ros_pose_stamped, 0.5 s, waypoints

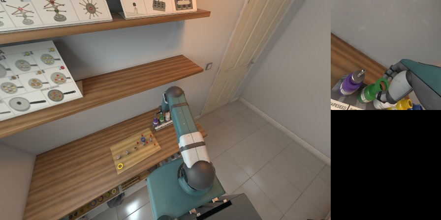R 691 -44 175, 0 0 -100, 100 -9 0, 38, tips 15 21 125, 21 73 125, 4 74 125. Base. Camera 13 148 1059, 61 -21 -76, -33 -94 0
pose: {position: {x: 0.6909, y: -0.0443, z: 0.1753}, orientation: {x: 0.739, y: 0.674, z: 0.000, w: 0.002}}
gripper: {position: 0.0376}
thumb: {thumb_x: 0.0151, thumb_y: 0.0206, thumb_z: 0.1246}
index: {index_x: 0.0214, index_y: 0.0727, index_z: 0.1253}
middle: {middle_x: 0.0038, middle_y: 0.0737, middle_z: 0.1252}
base: {forward: 0.0000, left: 0.0000, turn_left: 0.000}

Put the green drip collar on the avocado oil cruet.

pose: {position: {x: 0.6902, y: -0.0439, z: 0.1629}, orientation: {x: 0.739, y: 0.674, z: 0.001, w: 0.001}}
gripper: {position: 0.0232}
thumb: {thumb_x: 0.0154, thumb_y: 0.0330, thumb_z: 0.1222}
index: {index_x: 0.0204, index_y: 0.0640, index_z: 0.1235}
middle: {middle_x: 0.0040, middle_y: 0.0690, middle_z: 0.1242}
base: {forward: 0.0002, left: 0.0000, turn_left: 0.000}
